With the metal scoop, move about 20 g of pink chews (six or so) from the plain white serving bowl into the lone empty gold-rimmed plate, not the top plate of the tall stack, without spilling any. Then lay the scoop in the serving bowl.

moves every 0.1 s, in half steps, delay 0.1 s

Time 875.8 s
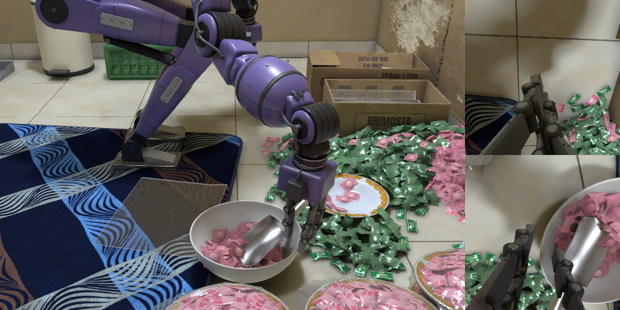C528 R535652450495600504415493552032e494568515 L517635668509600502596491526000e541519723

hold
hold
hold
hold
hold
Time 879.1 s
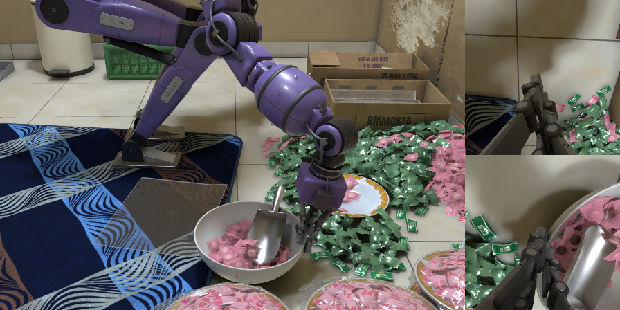C528 R541666465479598499402479496002e502568519 L517635668509600502596491526000e541519723

R502498553498434507500
R501498545497434505500
R498498540499434502500
R496498532500434500500
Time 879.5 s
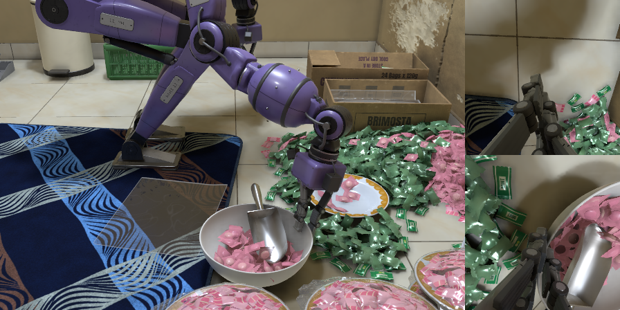C528 R541666477478597486416474451002e491575528 L517635668509600502596491526000e541519723

R492498525501436502500
R492498519501436502500
R488498511501436502500
R485498504498436501500
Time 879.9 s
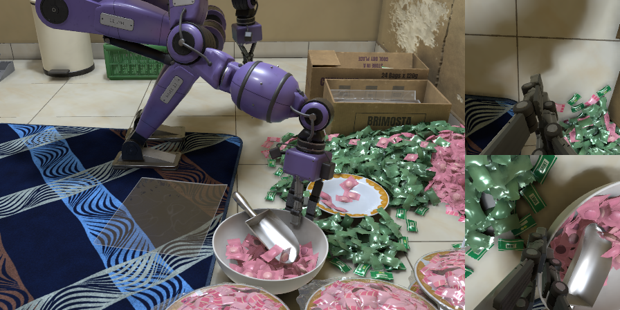C528 R539666482487597478448475418002e477577530 L517635668509600502596491526000e541519723

R482498494498438501500
R478498487499438502500
R476500479499436502500
R471500477498436501500
